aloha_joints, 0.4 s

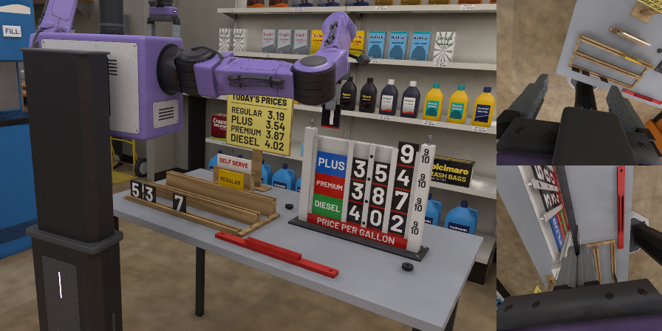R joints 111 97 90 107 -29 -144 -12, 377 -505 407, 0 1 -100, -98 18 0, 5. L joints 153 16 33 72 10 -111 61, 530 180 564, 0 0 -100, 0 -100 0, 94. Torso joints 821. Base. Camera -872 -810 558, 88 39 -26, 42 -91 4
[2.668, 0.272, 0.581, 1.259, 0.166, -1.946, 1.068, 1.00, 1.935, 1.689, 1.576, 1.869, -0.500, -2.510, -0.202, 0.06, 0.821, 0.000, 0.000, 0.000]

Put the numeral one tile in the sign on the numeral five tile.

[2.667, 0.272, 0.581, 1.258, 0.167, -1.947, 1.069, 1.00, 1.955, 1.528, 1.574, 1.367, -0.609, -2.553, -0.537, 0.06, 0.821, 0.000, 0.000, 0.000]
